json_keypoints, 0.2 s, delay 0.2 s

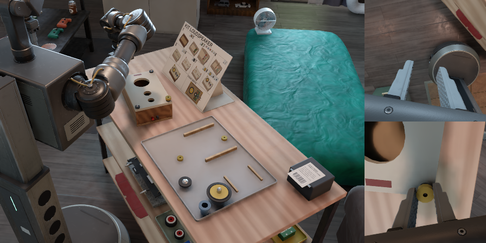R 557 11 917, 0 0 -100, -93 37 0, 24. L 402 400 1052, 0 0 -100, -3 -100 0, 36. Base. Camera -653 -958 1892, 68 36 -64, 48 -88 1
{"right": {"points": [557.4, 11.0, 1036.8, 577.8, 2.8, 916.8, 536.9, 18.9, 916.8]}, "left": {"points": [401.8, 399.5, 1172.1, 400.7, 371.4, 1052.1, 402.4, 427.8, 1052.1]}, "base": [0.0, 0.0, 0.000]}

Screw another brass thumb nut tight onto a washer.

{"right": {"points": [557.7, 11.2, 1036.6, 569.3, -2.8, 916.6, 545.8, 25.0, 916.6]}, "left": {"points": [401.8, 399.6, 1172.1, 400.8, 371.5, 1052.1, 402.5, 427.9, 1052.1]}}
